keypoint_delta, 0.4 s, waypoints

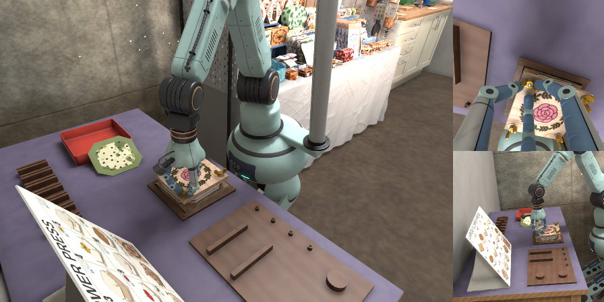R -94 492 582, -1 100 0, -50 0 87, 21, tips 0 -18 147, 18 10 147, -15 9 147. Base. Camera 560, 1 54 84, 100 -1 0

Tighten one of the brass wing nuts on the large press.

R501500500490500510514500490t500499501i478498490m500500500 B499500500
